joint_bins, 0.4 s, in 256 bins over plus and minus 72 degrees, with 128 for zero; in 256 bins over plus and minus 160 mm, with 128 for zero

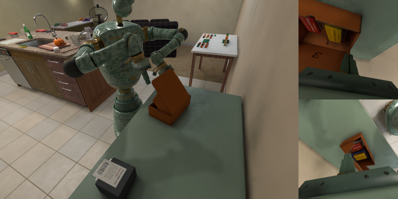R joints 101 49 -75 114 118 -111 24, 512 -194 262, 34 10 -94, -92 25 -30, 0. L joints 103 19 -110 118 74 -105 147, 515 58 141, 71 6 -71, -10 99 -2, 2. Torso joints 290. Base. Camera 974 -658 638, -56 57 -60, 73 68 -5

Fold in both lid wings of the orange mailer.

135 102 120 107 141 115 113 1 128 128 128 128 128 128 128 0 128 128 128 128
